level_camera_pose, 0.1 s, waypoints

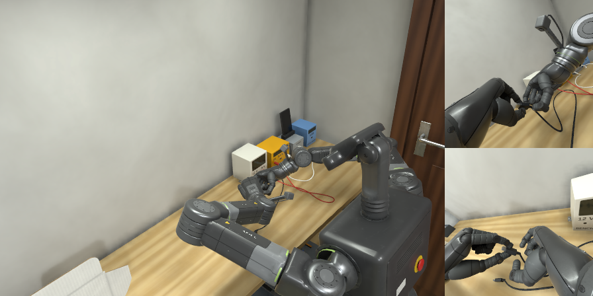R 65 912 1154, -47 50 -72, -76 18 62, 17, tips 17 25 107, 17 69 108, 7 44 74, -10 40 66, -22 39 60. L 54 887 1142, 1 76 65, 30 62 -72, 0, tips 15 -37 124, 16 -57 124, 6 -45 63, -10 -43 56, -22 -42 51. Base. Camera 1012, -4 52 86, 100 7 0
R516728538453550428424518562017t500500500i500500500m500500500r500500500l500500500 L513722536501576565530562428000t500500500i500500500m500500500r500500500l500500500 B500500500

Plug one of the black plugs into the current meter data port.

R516728538461549422420523555017t500501500i500499500r500500499l501500498 L513722535502567574511574433000t501493497i501507497m500500501r500501500l501501501
